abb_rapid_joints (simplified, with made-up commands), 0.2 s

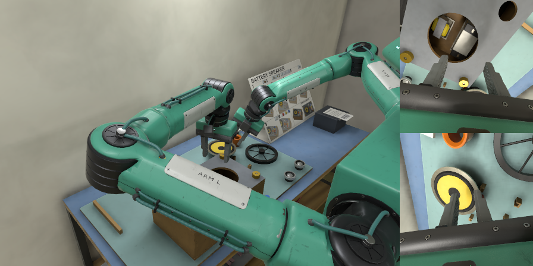R joints 110 42 -119 110 -98 52 137, 626 -166 98, 37 19 -91, -84 -36 -41, 25. L joints 109 30 -98 109 106 -85 7, 516 69 193, 1 -3 -100, 94 34 0, 60. Torso joints 547. Base. Camera 15 618 716, 62 -59 -51, -69 -72 0
T_ROB_R: MoveAbsJ [110.3,42.2,-118.8,109.6,-98.1,52.2,136.8], v10, fine, tool0;
T_ROB_R: g_MoveTo 25.3;
T_ROB_L: MoveAbsJ [108.7,29.8,-97.5,108.5,105.6,-84.9,7.1], v10, fine, tool0;
T_ROB_L: g_MoveTo 60.1;
Set_torso [546.7];
Set_base [0.0,0.0,0.0];

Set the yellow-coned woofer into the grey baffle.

T_ROB_R: MoveAbsJ [109.5,38.5,-118.1,99.6,-86.0,58.4,128.5], v200, fine, tool0;
T_ROB_R: g_MoveTo 60.3;
T_ROB_L: MoveAbsJ [106.9,23.1,-97.7,98.9,104.8,-84.5,2.8], v300, fine, tool0;
Set_base [0.1,0.0,0.0];
